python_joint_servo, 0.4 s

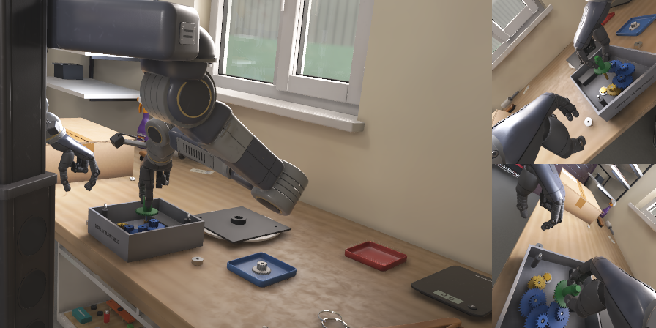R joints 33 52 -93 114 29 -74 42, 401 9 107, 0 0 -100, 81 58 0, 15, tips 15 31 124, 24 60 125, 6 61 125, -10 40 62, -21 40 56. L joints 90 45 -95 123 54 -73 -9, 381 200 115, 0 0 -100, -80 61 0, 37, tips 15 -21 124, 23 -72 125, 6 -73 125, -10 -41 66, -22 -39 60. Torso joints 551. Base. Camera -739 -601 523, 93 29 -23, 32 -94 9
right.servo_j([0.584, 0.914, -1.620, 1.987, 0.513, -1.295, 0.740])
right.gripper.move(0.015)
right.move_thumb(0.015, 0.031, 0.124)
right.move_index(0.024, 0.060, 0.125)
right.move_middle(0.006, 0.061, 0.125)
right.move_ring(-0.010, 0.040, 0.062)
right.move_little(-0.021, 0.040, 0.056)
left.servo_j([1.577, 0.779, -1.665, 2.154, 0.941, -1.275, -0.165])
left.gripper.move(0.037)
left.move_thumb(0.015, -0.021, 0.124)
left.move_index(0.023, -0.072, 0.125)
left.move_middle(0.006, -0.073, 0.125)
left.move_ring(-0.010, -0.041, 0.066)
left.move_little(-0.022, -0.039, 0.060)
torso.move(0.551)
base.move(0.000, 0.000, 0.000)

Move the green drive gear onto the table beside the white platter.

right.servo_j([0.895, 1.002, -1.625, 2.133, 0.707, -1.271, 0.573])
right.gripper.move(0.000)
right.move_thumb(0.016, 0.044, 0.120)
right.move_index(0.022, 0.053, 0.123)
right.move_middle(0.006, 0.055, 0.122)
right.move_ring(-0.010, 0.041, 0.057)
right.move_little(-0.021, 0.040, 0.053)
left.servo_j([1.193, 0.703, -1.640, 2.138, 0.756, -1.305, 0.016])
left.gripper.move(0.033)
left.move_thumb(0.015, -0.022, 0.124)
left.move_index(0.024, -0.071, 0.125)
left.move_middle(0.006, -0.071, 0.125)
left.move_ring(-0.010, -0.040, 0.066)
left.move_little(-0.021, -0.039, 0.059)
